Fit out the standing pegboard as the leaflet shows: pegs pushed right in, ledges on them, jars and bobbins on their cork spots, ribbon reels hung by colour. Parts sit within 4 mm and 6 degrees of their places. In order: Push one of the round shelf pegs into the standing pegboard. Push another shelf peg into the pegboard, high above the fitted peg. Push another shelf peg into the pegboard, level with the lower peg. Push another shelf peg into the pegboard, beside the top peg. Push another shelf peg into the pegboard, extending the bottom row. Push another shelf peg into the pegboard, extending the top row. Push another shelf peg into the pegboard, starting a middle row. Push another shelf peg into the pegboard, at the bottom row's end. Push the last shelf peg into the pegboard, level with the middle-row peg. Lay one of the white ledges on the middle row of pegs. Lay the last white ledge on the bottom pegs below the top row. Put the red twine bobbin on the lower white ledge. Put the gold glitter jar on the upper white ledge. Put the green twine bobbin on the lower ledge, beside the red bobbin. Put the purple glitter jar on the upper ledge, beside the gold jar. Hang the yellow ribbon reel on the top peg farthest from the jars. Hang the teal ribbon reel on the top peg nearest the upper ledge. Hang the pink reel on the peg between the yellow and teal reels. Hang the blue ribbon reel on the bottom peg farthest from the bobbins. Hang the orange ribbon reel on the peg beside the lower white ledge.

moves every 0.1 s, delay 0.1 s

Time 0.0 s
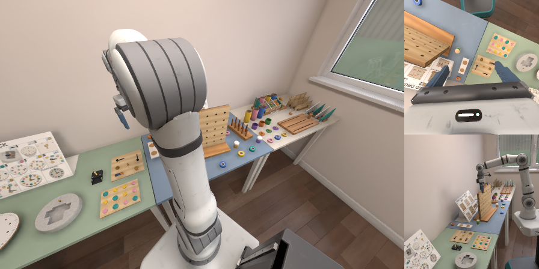C542 R430587371500600501437500423110e484517296 E449542

hold
B500500502
B499500508
B498500518
B496500530
R499500499 B495500542
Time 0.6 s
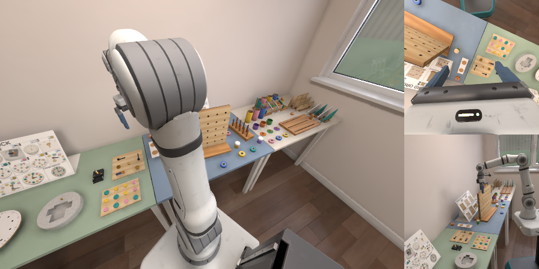C542 R430587371500600501436500423110e484517296 E449542

B495500553
B494501563
R499500500 B493501574
B492501584
